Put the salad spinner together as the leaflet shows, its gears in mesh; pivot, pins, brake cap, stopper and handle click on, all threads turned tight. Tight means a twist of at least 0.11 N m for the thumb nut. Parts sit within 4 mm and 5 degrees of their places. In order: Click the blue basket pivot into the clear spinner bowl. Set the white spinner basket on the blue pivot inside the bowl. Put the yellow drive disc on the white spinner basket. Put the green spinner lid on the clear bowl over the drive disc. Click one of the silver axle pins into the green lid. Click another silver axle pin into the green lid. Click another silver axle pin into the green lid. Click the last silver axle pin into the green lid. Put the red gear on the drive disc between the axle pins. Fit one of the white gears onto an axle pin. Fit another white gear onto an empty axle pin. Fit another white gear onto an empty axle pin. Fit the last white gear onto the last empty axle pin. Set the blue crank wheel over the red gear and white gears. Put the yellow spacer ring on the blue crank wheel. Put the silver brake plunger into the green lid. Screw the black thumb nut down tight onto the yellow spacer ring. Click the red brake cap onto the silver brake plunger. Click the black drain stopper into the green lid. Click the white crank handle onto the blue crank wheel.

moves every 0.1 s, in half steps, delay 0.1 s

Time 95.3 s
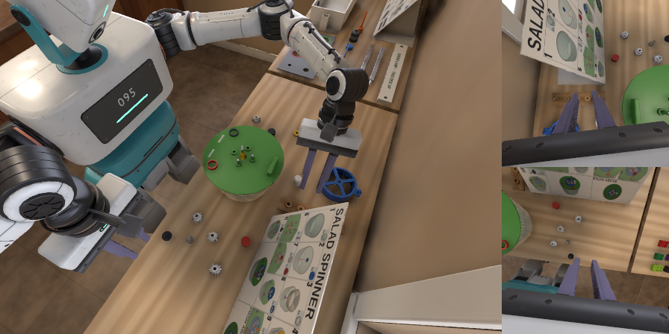C559 R443625280500600500454500411025e385583240 L541649317488592463404499528029e516592410

L568562467496490498500
L554568474498492499500
L539572482499494497500
L523568488499496497500
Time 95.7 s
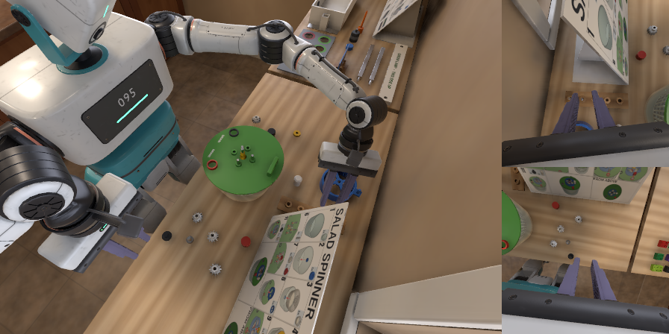C559 R443625280500600500454500411025e385583240 L552663312490592461403499523029e515601399

L514560493
L506544496
L501528498
L500512500
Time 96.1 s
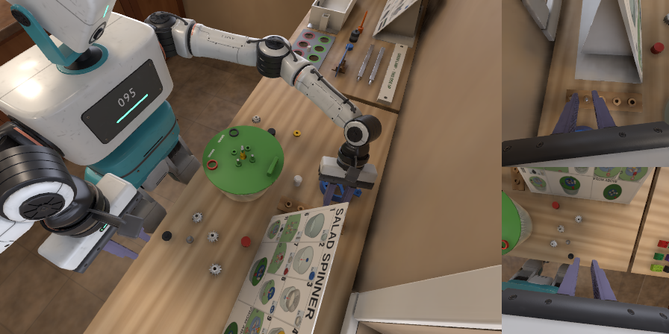C559 R443625280500600500454500411025e385583240 L554674311491591461403500523029e514606397

L502504501
hold
hold
L500518500e498502499
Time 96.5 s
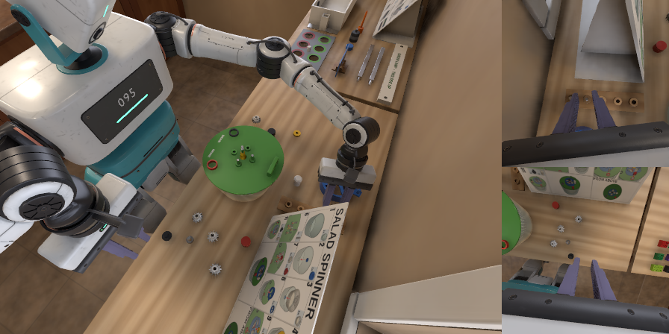C559 R443625280500600500454500411025e385583240 L554674311491591461403500522029e514607397

L500536500
L500538500
L500530500
L498516499
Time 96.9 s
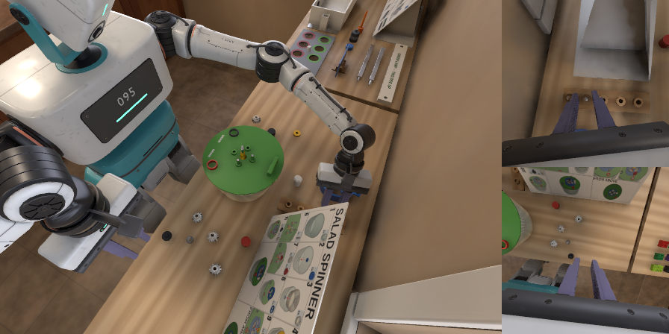C559 R443625280500600500454500411025e385583240 L554681311491591461403500522029e514610396

hold
hold
L500500500500500500470
hold
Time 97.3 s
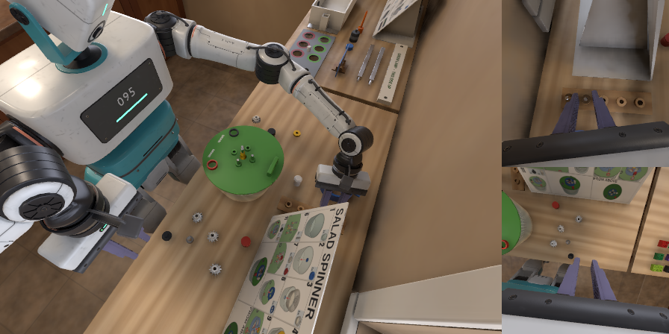C559 R443625280500600500454500411025e385583240 L554682311491591461403500522029e514610396

hold
hold
hold
hold
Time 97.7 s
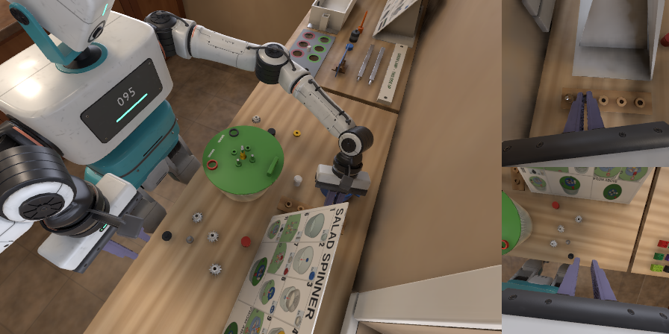C559 R443625280500600500454500411025e385583240 L554682311491591461403500522006e514610396

hold
hold
L502478501
L500456500
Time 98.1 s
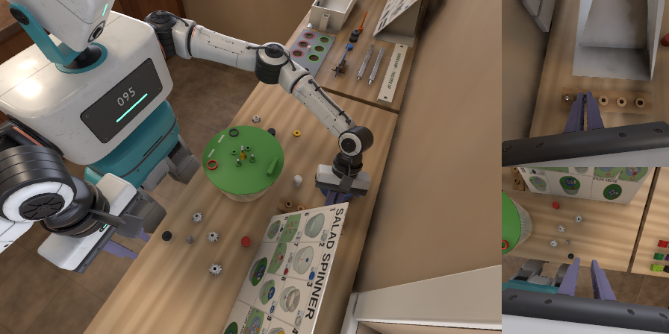C559 R443625280500600500454500411025e385583240 L554682311491592461403500522006e514610396

L496432505
L490418507e509454524
L481410513500504500500e508450530
L472414522499508502500e508452536
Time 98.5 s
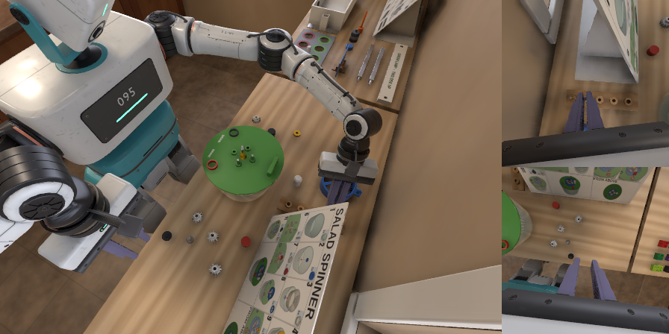C559 R443625280500600500454500411025e385583240 L553666312492591460403501523006e515603399

L460422530499510502500e507456547
L450428537499512502500e506464553
L440438545502512501500
L429448554502514501500
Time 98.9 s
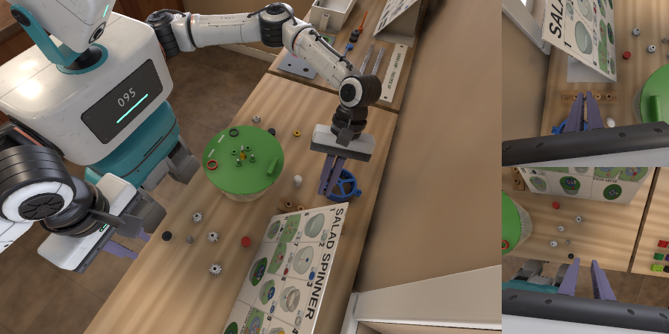C559 R443625280500600500454500411025e385583240 L543648319488591461405501530006e517593410

L423458557499516502500
L419468562501516503500
L416478563501516503500e490488570
L415482562501516503500e486490569
